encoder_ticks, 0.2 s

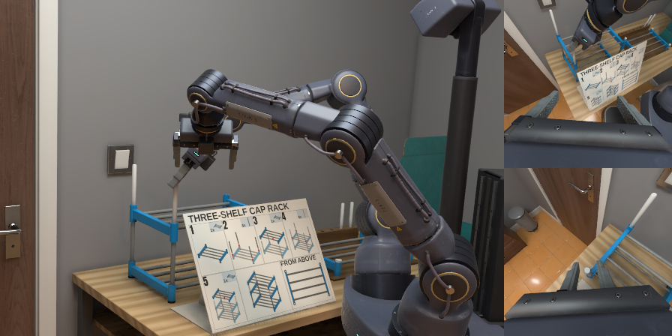R joints 0 15 -2 90 -36 41 25, 581 -331 331, 59 -15 -80, -24 -97 0, 32. L joints -16 43 27 52 0 78 -57, 523 -104 423, -4 -65 -76, -100 6 0, 110. Torso joints 589. Base. Camera 631 1385 677, -14 -97 -17, -99 13 6
2046,2215,2022,3070,1639,2511,2337,32,1861,2536,2359,2640,2047,2932,1396,110,589,0,0,2048

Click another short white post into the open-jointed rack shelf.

2041,2164,2027,3050,1658,2582,2317,32,1861,2536,2359,2640,2047,2932,1396,110,589,0,0,2048
